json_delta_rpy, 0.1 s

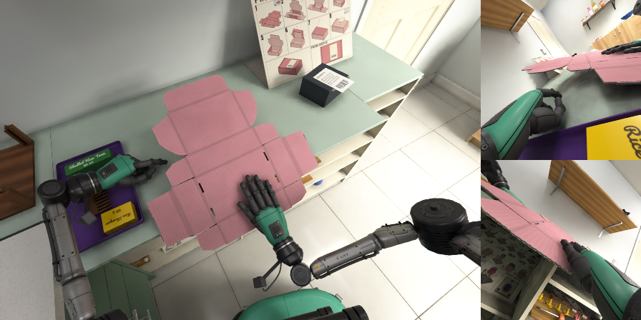R 458 103 824, 80 24 -54, 52 15 84, 29, tips 55 104 74, 26 143 97, 4 153 102, -18 145 97, -40 123 85. L 587 383 893, 23 -44 -87, -49 72 -49, 0, tips 33 -78 94, 29 -109 122, 6 -40 64, -10 -37 59, -22 -38 54. Base. Camera 207 172 1464, 55 -9 -83, -21 -98 -3

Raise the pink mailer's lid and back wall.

{"right": {"grip": 0.14}}
